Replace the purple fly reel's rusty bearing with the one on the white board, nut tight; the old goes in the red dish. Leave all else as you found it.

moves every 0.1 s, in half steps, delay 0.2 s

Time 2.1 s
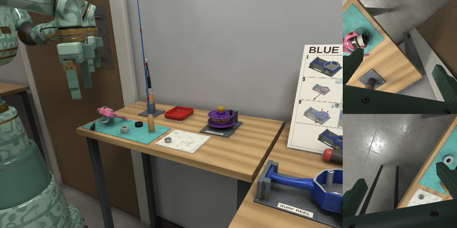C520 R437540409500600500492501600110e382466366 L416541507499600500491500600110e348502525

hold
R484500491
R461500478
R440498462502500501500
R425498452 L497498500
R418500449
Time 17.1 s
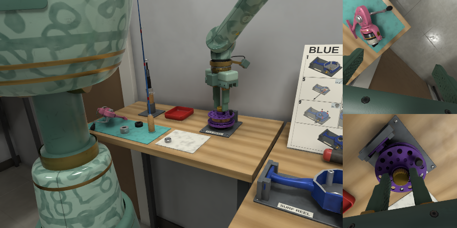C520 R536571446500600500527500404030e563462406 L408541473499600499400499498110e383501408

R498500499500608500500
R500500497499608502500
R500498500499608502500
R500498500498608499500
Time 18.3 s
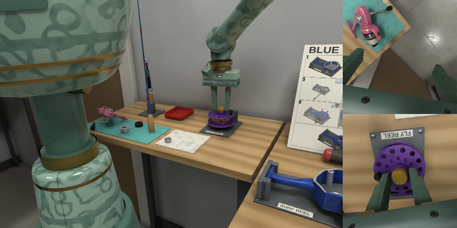C520 R537571446500600500421500561030e563466402 L408541473500600499400499498110e384502408

R498500499500584500500
R499500502500540500500
R500498500
R500498500
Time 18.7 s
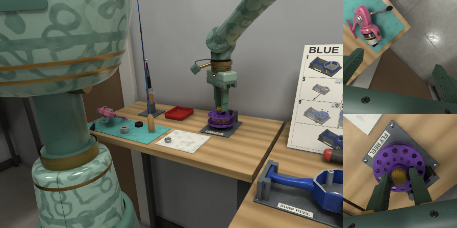C520 R536572446500600500469500595030e562467401 L408541473499600499400499498110e384502408

R500500500500498500470
hold
R499498502502500501500
hold
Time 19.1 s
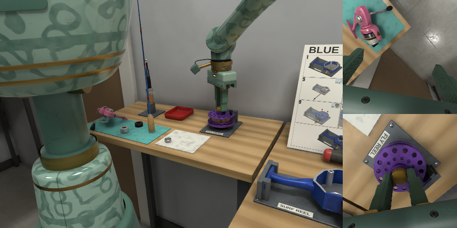C520 R537571446500600499469501595024e562467401 L408541473499600499400499498110e384502408

R499498502502476501500
R499498502502430501500
R499498502502400501500e501490511
R499498502502394501500
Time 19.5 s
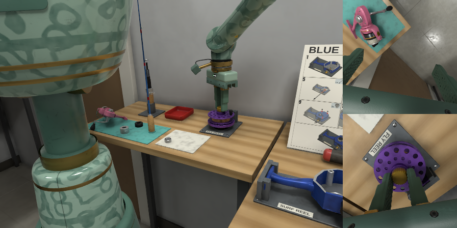C520 R537571446500600499446501584024e562467401 L408541473499600499400499498110e384502408

R499498502502392501500
R500498500502390501500
R500498500502392501500
R500498500502392501500
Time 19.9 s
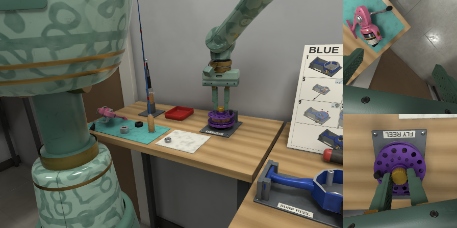C520 R536571446501600500401501517024e562465403 L408541473499600499400499498110e383501408

R500498500500392503500
R503498500500392503500
R503498500502390501500
R503498500500390500500
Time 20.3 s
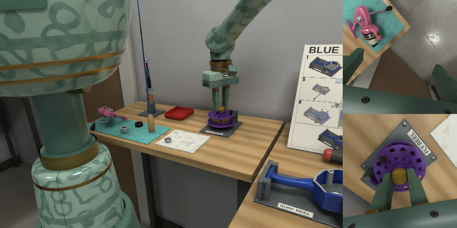C520 R536571446500600500421500439024e563464404 L408541473499600499400499498110e383501408

R503498500500392500500
R504498501501392498500e501490511
R504498501501392498500
R503498503500392500500
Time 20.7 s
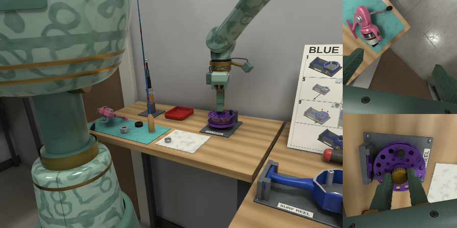C520 R536571446500600500493500400024e563463406 L408541473500600499400500498110e383501408

R503498503503390500500
R503498503503392500500
R505498504503392500500
R505498504502390501500
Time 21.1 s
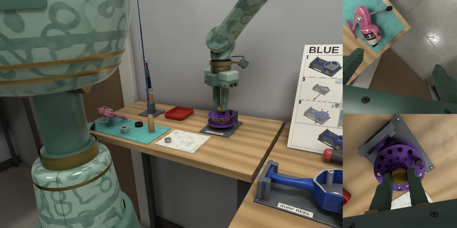C520 R536571446500600499569499428024e563462407 L408541473499600499400499498110e383501408

R503498505502390501500
R502498504504392501500
R502498504503392503500
R502498504502392501500
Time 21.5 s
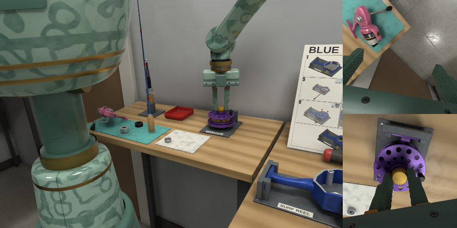C520 R536571446500600499600500504024e563461408 L408541473499600499400499498110e383501408

R500498506502418501500
R500498506502460501500
hold
hold
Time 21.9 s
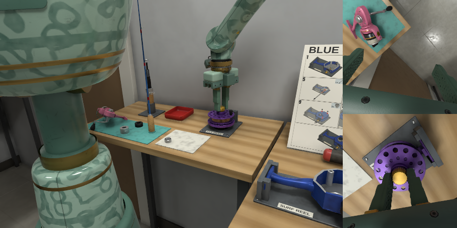C520 R536571446501600500581500559024e563460409 L408541473499600499400499498110e383501408

R499498504502502501510
R499498504502502501507
R500500500499508502500
R501500498500546500500
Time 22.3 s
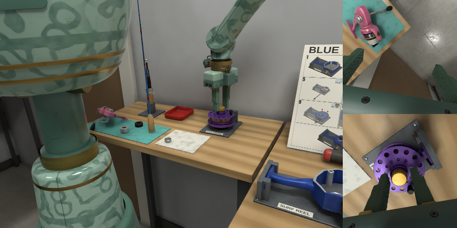C520 R536571447500600500581500559031e563460409 L408541473499600499400499498110e383501408

R500500497500588500500e500500500
R500500497498606499500
R500500500498608499500
R500500500500608500500
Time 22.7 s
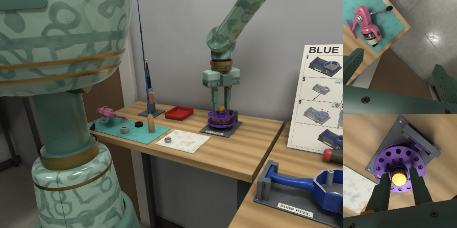C520 R536571446500600500600500507031e563460409 L408541473499600499400499498110e383501408

R500498500500608500500
R498498499500608500500
R498500499500610500500
R500500500498610499500
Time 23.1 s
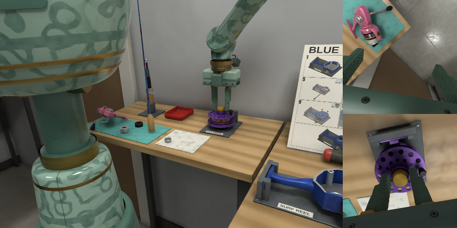C520 R536571446500600500572500431031e563462407 L408541473499600499400499498110e383501408

R500500500498608499500
R500498500500608500500
R498498499500610500500
R500500500500610500500
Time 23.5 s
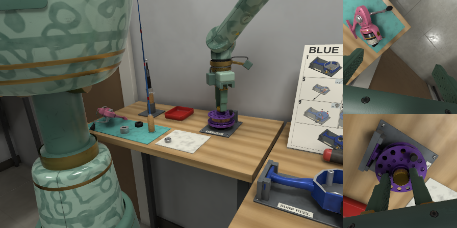C520 R536571446500600500497500400031e563463405 L408541473499600499400499498110e383501408

R500500500500608500500
R500500500497608500500e500500500
R498498499499608502500
R500498500500608500500
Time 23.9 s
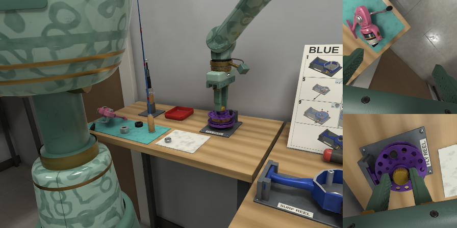C520 R536571446500600500423500436031e563464404 L408541473499600499400499498110e383501408

R501500498498608499500
R498500499498608499500
R500500500500608500500
R500500500500608500500
